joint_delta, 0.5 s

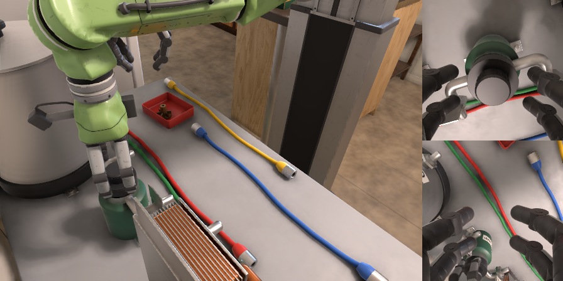R joints -13 -17 84 47 63 -151 -67, 486 -101 1011, 0 0 -100, -81 59 0, 37, tips 18 -26 147, 18 27 147, -18 27 147, -18 -26 146. L joints -17 42 23 25 145 109 -134, 639 24 907, 0 0 -100, -44 -90 0, 71, tips 19 44 146, 18 -43 147, -18 -44 146, -18 43 146. Torso joints 778. Base. Camera 775 389 1275, -53 -55 -65, -72 69 1

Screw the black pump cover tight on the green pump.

R500500500500500500500501t500500500i500500500m500500500r500500500 L500479544506479542479501t500500500i500499500m500500500r500501500 B500500500
